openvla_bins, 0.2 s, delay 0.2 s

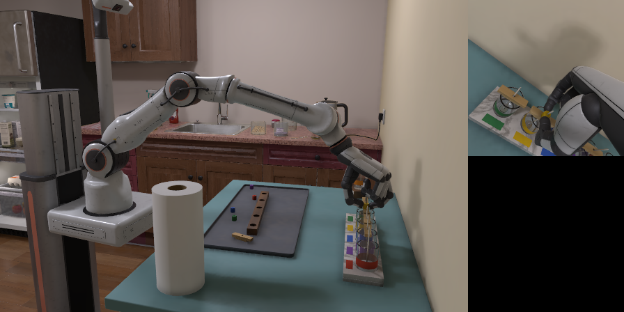R 383 154 1128, 0 98 22, 96 6 -26, 4, tips 24 49 154, 25 83 157, 9 64 89, -15 61 79, -31 60 72. Base. Camera 486, 0 -98 -22

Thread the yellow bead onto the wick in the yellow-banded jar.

128 122 126 128 128 128 20 128 125 128 127 132 128 128 126 134 128 127 130 127 127 130 128 128 128
